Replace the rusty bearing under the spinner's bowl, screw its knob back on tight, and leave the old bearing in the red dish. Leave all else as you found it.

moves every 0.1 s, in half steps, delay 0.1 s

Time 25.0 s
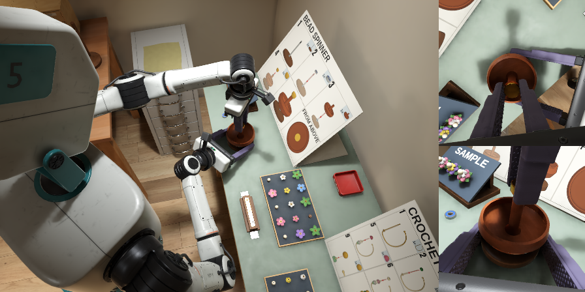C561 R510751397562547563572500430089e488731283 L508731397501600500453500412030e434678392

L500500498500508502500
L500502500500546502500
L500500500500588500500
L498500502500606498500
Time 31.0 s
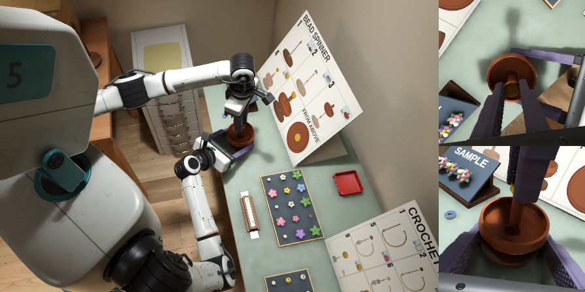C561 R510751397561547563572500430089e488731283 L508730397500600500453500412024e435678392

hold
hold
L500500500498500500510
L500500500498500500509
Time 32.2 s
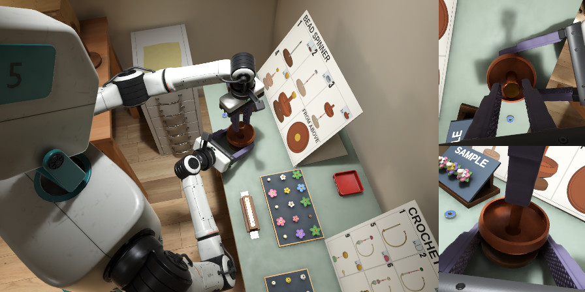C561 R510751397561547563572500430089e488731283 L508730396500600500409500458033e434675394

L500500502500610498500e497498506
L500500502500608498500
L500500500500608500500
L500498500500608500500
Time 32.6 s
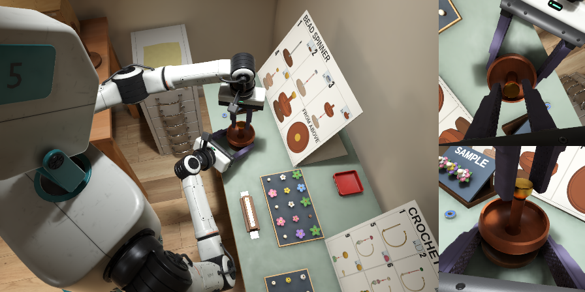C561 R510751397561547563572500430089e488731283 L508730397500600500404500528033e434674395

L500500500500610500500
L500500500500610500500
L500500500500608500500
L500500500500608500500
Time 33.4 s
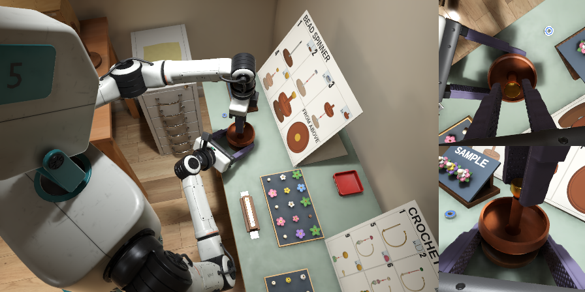C561 R510751397561547563572500430089e488731283 L508730397500600500536500593033e434669397

L500500498500608500500
L500500500500608500500
L500500502500608500500
L500500502500608500500
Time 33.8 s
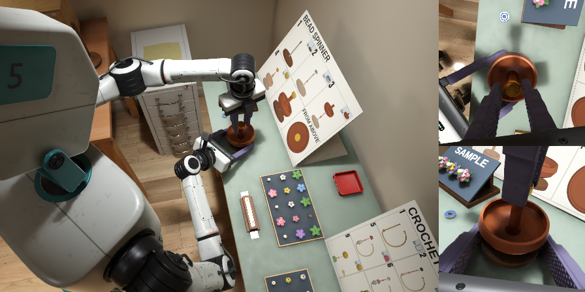C561 R510751397561547563572500430089e488731283 L508730396500600501596500527033e433668397

L500500500498602500500
L500500498498564500500
L500500500500522500500
hold
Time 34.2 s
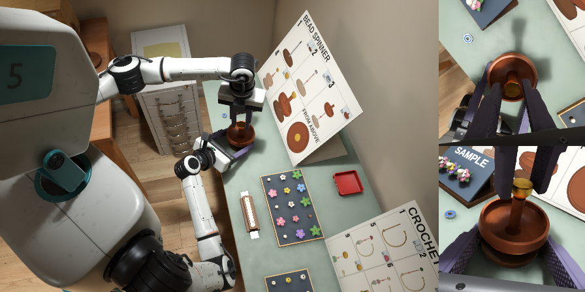C561 R510751397561547563572500430089e488731283 L508730397500600500595500470033e433667398

hold
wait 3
L502502500
hold
hold
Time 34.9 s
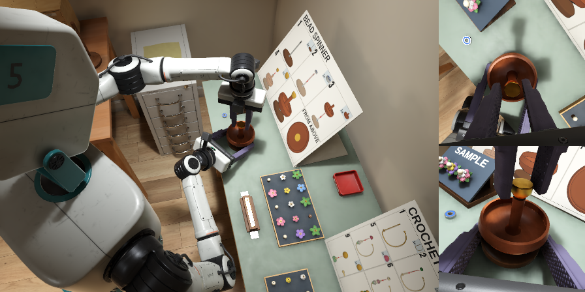C561 R510751397561547563572500430089e488731283 L508730397500600500595500469033e433667398

hold
L500500500500500500467
hold
hold
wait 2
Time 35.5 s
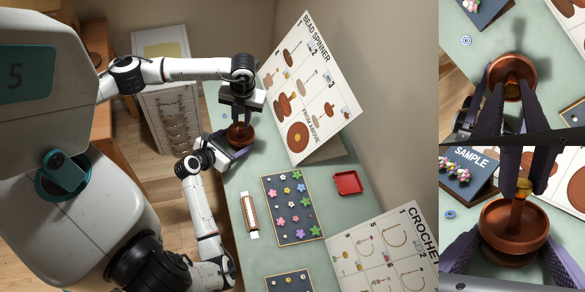C561 R510751397561547563572500430089e488731283 L509730397500600500595500469024e433667397

hold
L500500498500476500500
L500500498500432500500
L500498500500400500500
L500498500500392500500e501510496
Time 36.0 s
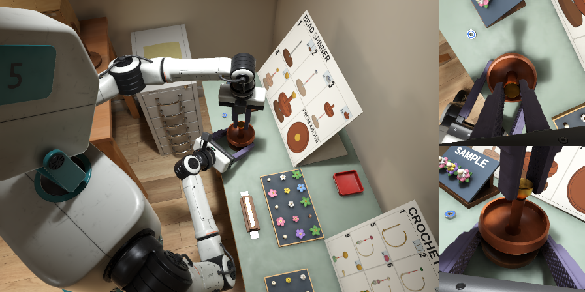C561 R510751397561547563572500430089e488731283 L509730397500600500600500492024e433668397

L500498500500390500500
L498498500500390500500
L498498500500390500500
L500498500500390500500
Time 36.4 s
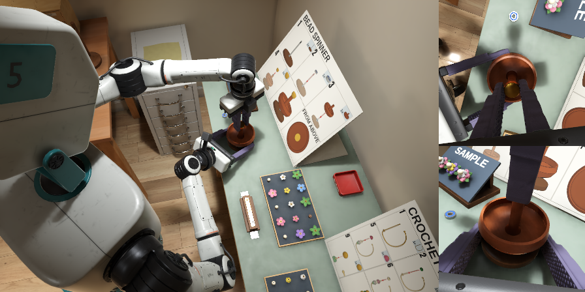C561 R510751397561547563572500430089e488730283 L508730397500600501573500568024e434669397

L500498498500390500500
L500498498500390500500
L500498500500390500500e501512494
L500498500498390500500
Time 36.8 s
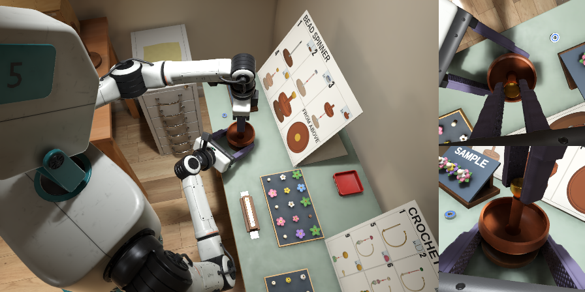C561 R510751397561547563572500430089e488731283 L509730397500600501499499600024e434670396

L500496500498390500500
L500496498500390500500
L500496498500390502500
L500498498500390500500
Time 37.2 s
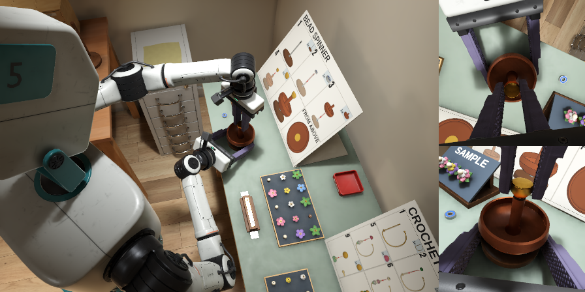C561 R510751397562547563572500430089e488731283 L508730397500600500418500558024e434673395

L500498500500390500500
L500496500500390500500e501512492
L500496500500390500500
L500496500500390500500
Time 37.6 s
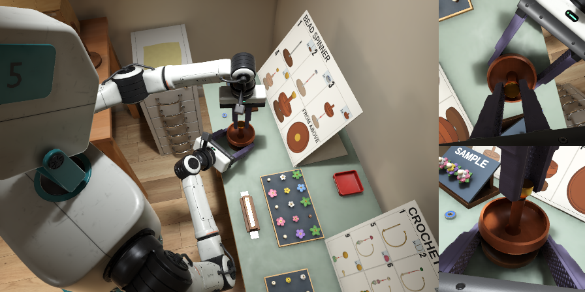C561 R510751397561547563572500430089e488730283 L509730397500600500401500489024e434675394

L500496500500390500500
L498500500500390502500
L498502500500414502500
L500500500500458500500
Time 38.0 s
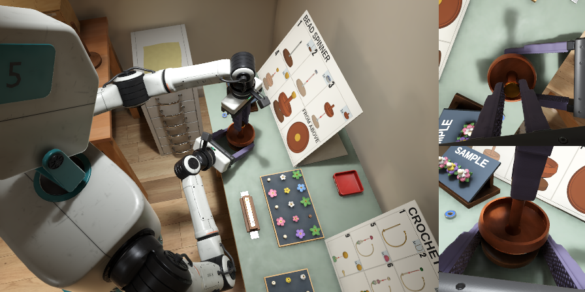C561 R510751397561547563572500430089e488730283 L508729396500600500441500419024e435676393

hold
hold
R500500500500500500523 L500486500
L498470502
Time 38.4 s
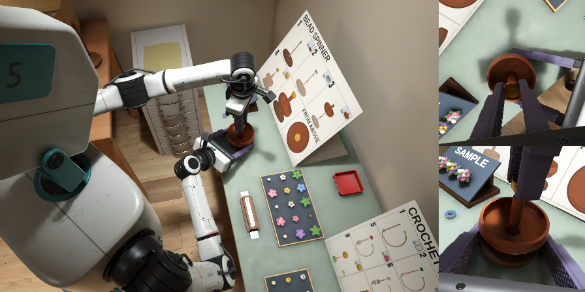C561 R510751397561547563572500430089e488730283 L508729396500600500457500410024e435676393

L482458509497500493500
L464456523494500485500
L441466537494500477500e415552566
L426476543491500470500
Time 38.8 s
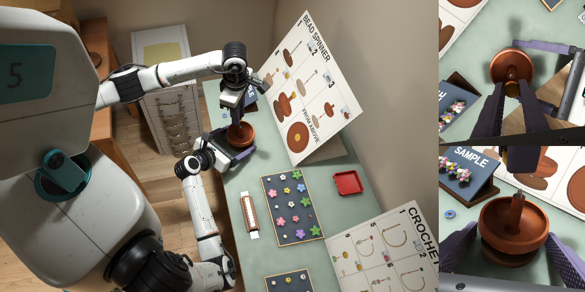C561 R510751397561547563572500430112e488731283 L503720400509600498457502410024e424681403

L420480548491500468500
R500498500 L419480550491500468500
R500490500 L420480548489500466500
R500478500 L420480548489502466500
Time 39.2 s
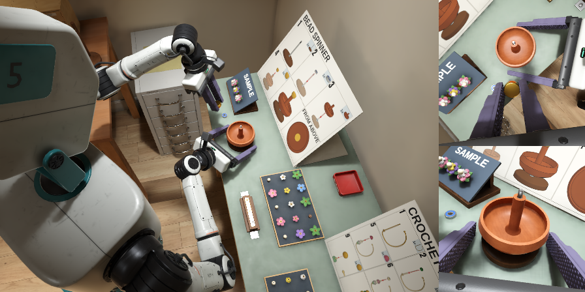C561 R510751397561547563572500430112e488731283 L488716409530595493459507409024e403691411

R500460502 L420478548491502468500
R500448502 L420478548491500468500
R504450503495500503500 L420478548491500466500e381528481
R507460507493500507500 L420476548491500466500e389524472
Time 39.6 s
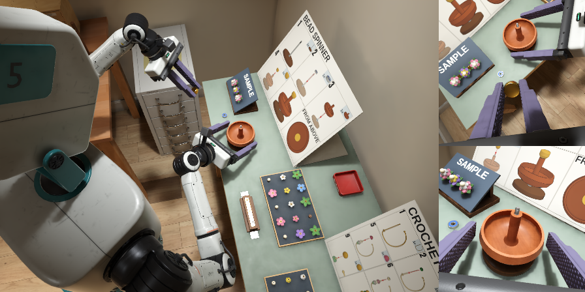C561 R510742397561548563572500431112e489730286 L468711421556582486461511409024e368700412

R507474509493500507500 L422476546491500468500e400518468
R505484507493500507500e495496521 L426478545492500470500e416514467
R504494503 L444484534496500477500
R502498500 L466490521496500485500
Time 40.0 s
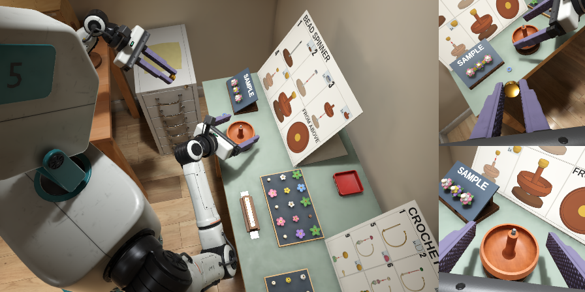C561 R511737399558554561572500431112e489729290 L453706430572567482464514408024e353703406

L486496510
hold
L500500500
hold
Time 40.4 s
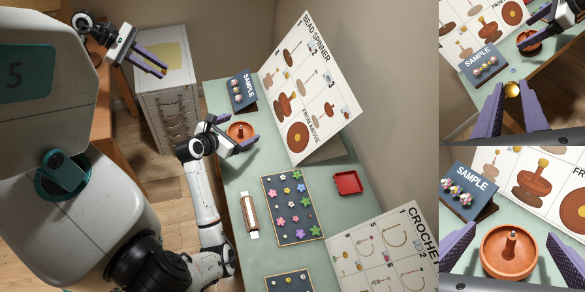C561 R511736399558554561572500431112e488729291 L449705432577561481465515408024e349704404

R500500500500500500460
R500500500500500500460
R500500500500500500460
R500500500500500500460
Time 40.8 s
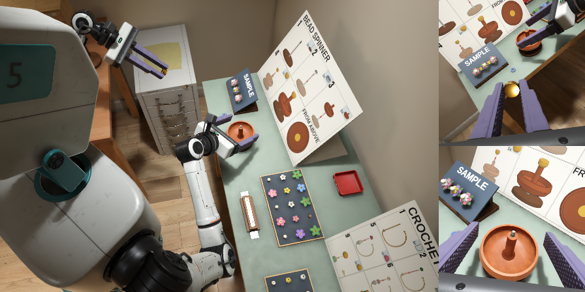C561 R511736399558554561572500431093e488729291 L449705432576561481465515408024e349704404

R500500500500500500460
R500500500500500500460
R500500500500500500460
R500500500500500500460
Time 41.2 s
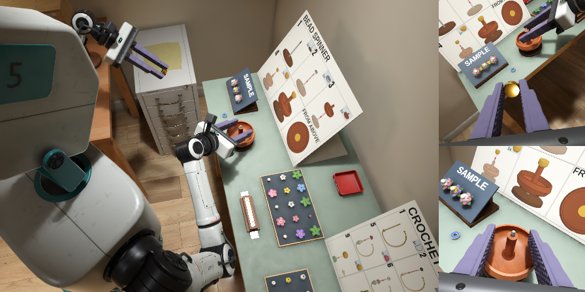C561 R511736399558554561572500431042e488729291 L449705432577561481465515408024e349704404

R500500500500500500468
hold
hold
hold
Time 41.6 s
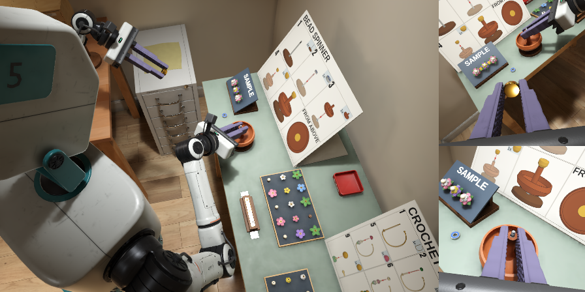C561 R511736399558554561572500431013e488729291 L449705432577561481465515408024e349704404

R500496500
R500484500e485504506
R500468500e472504512
R498446500e472500522
R500428500e468496534
